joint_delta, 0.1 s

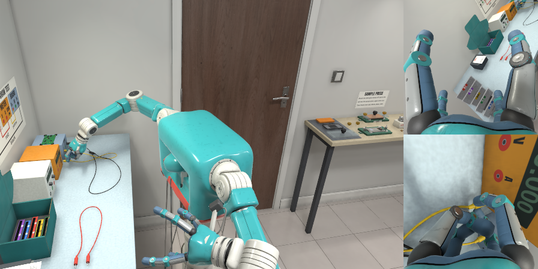R joints 26 88 -36 105 64 -54 92, 484 -529 41, 49 -12 -86, 42 -83 36, 0, tips 0 18 94, 14 0 121, 0 14 121, 19 0 71. L joints 11 62 56 102 -55 90 -109, 341 472 395, 58 -80 -15, -79 -60 13, 126, tips 0 73 123, 73 0 123, 0 -73 123, -73 0 123. Torso joints 401. Base. Camera 513 950 914, -41 -78 -46, -89 45 4

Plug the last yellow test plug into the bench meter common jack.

R505494499493499497495501t500505492i479500486m500479486r498500508 L500500499500500500500500 B500500500
